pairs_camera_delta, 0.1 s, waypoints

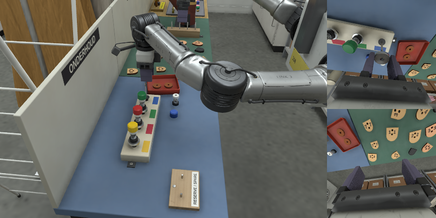R 82 -395 1116, -1 79 61, 10 -61 79, 94. L -56 -119 926, 0 79 61, 10 -61 79, 34. Camera 608, 1 -79 -61

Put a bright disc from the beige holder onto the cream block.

R: position x=+0 y=+2 z=-1 rotation rx=-0.1 ry=+0.0 rz=+0.0 | L: position x=-1 y=+9 z=+7 rotation rx=+0.1 ry=-0.3 rz=+0.2 grip=-34
